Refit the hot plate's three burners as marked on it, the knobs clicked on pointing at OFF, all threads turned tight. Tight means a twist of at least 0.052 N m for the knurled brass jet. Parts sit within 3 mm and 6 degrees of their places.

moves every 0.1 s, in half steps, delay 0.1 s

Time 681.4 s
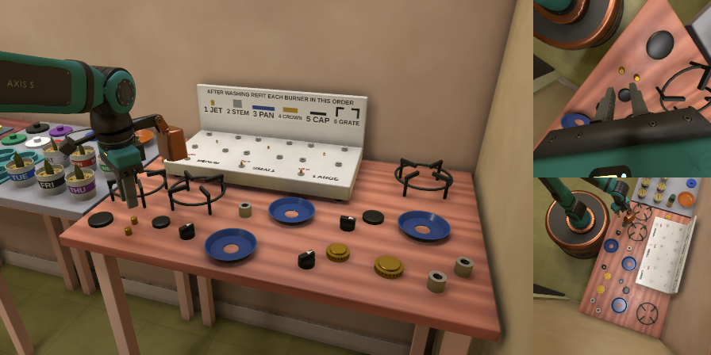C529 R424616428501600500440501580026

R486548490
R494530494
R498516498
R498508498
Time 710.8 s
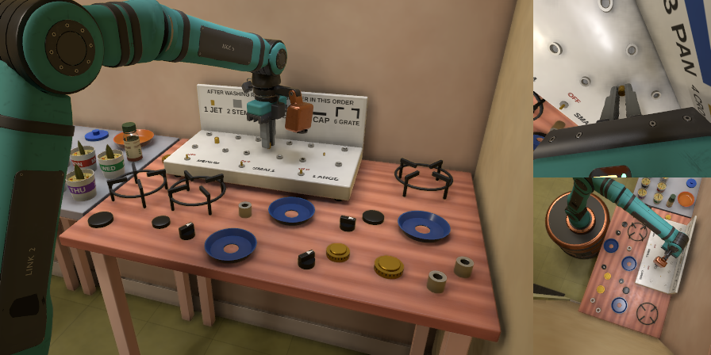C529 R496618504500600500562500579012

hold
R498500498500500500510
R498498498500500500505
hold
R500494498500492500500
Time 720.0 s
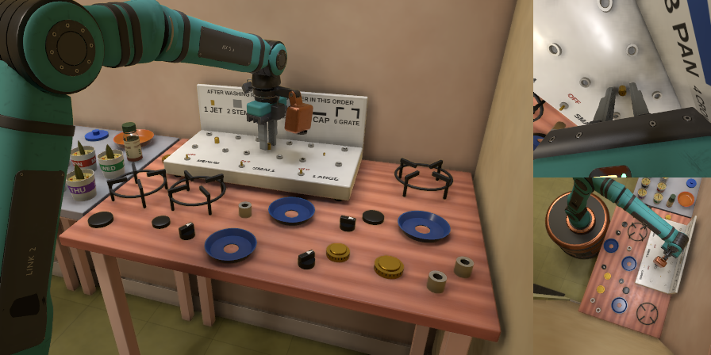C529 R496619504500600500562500579027

R482470504500496500500
R458464508500492500500
R426464516500484500500
R394470525500476500500
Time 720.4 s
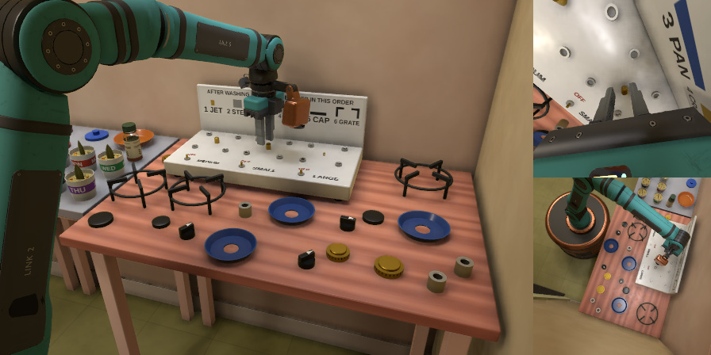C529 R493615505500600500560500580027

R372478531500470500500
R360484533500466500500
R356490535500464500500
R356492535502464500500
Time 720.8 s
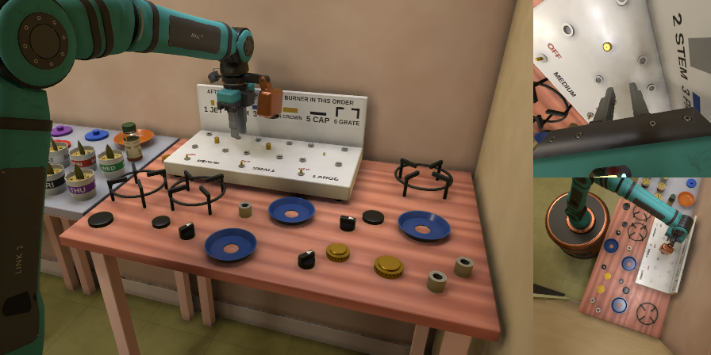C529 R473612509500600499547500588027

R356496535502464502500
R356500533500466502500
R364506533500468502500
R374512529500470500500
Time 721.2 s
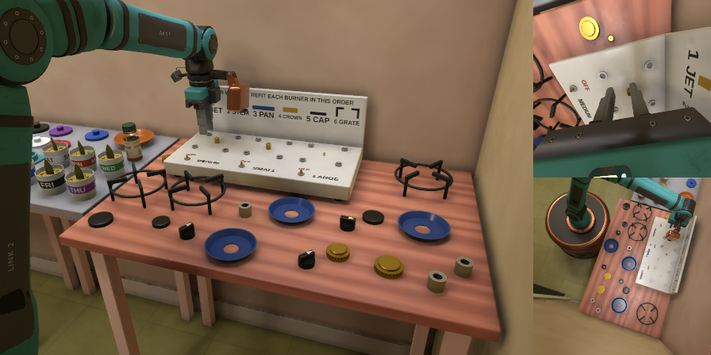C529 R451611515500600500529500596027

R398518523502476500500
R428526514500484502500
R458528508500492502500
R480524504
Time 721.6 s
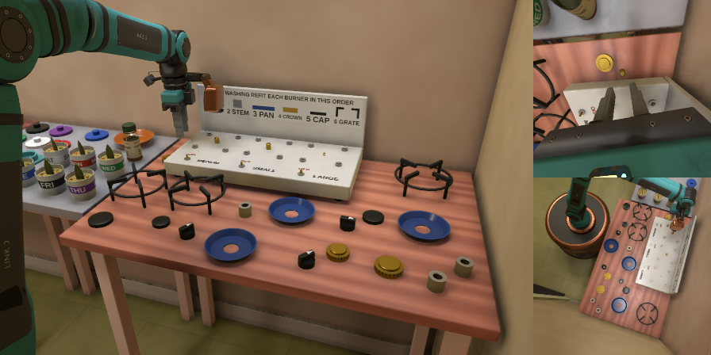C529 R435615519501600500516500599027

R492516500
hold
hold
hold
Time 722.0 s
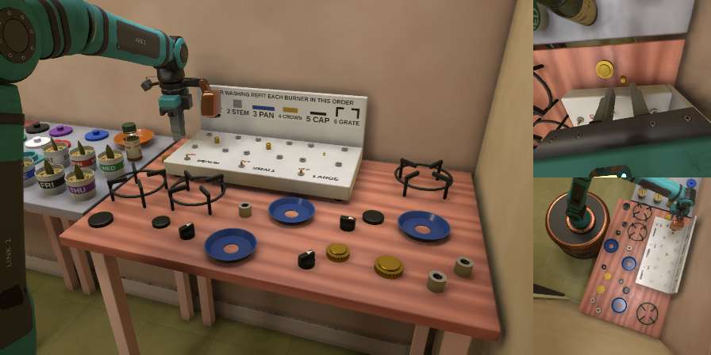C529 R433618520500600499516501599027

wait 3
R502496498
hold
hold
R502502496502502500494
R502510498502506500500
R502522498500512500500
